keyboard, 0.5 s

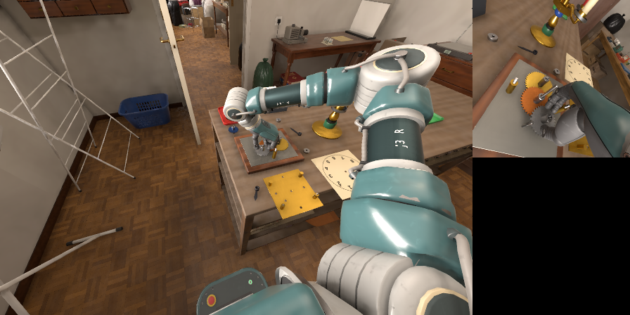R 105 443 426, 0 100 0, 99 0 10, 29, tips 15 25 125, 24 69 125, 7 69 125, -10 41 65, -22 39 59. Base. Head -20 50. Camera 1355, 0 77 64, 100 0 0

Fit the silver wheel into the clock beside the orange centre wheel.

> a21 r39 w24 q22 ring 0 -1 1
